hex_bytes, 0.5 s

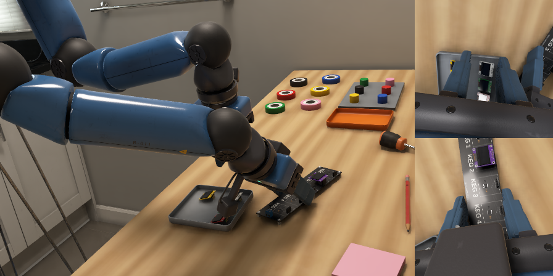R 96 414 707, 47 75 46, 71 0 -71, 49. L -5 361 759, 6 99 14, 86 2 -50, 35. Camera 433, -5 38 92, 99 14 0

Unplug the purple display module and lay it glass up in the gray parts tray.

8007FF800800800800955A96CB988F7BE6A3A3BA07
